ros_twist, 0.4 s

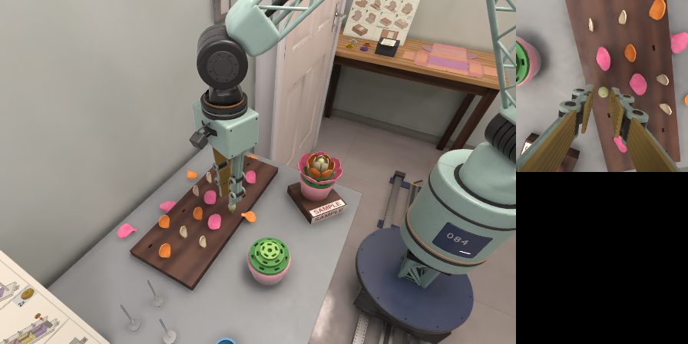R 503 -627 107, 0 0 -100, -34 -94 0, 27. Camera 907 -343 636, -65 -33 -68, -48 88 3

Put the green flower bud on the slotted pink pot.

twist: {linear: {x: -0.012, y: -0.003, z: -0.028}, angular: {x: 0.00, y: 0.00, z: 0.00}}
gripper: {position: 0.027}
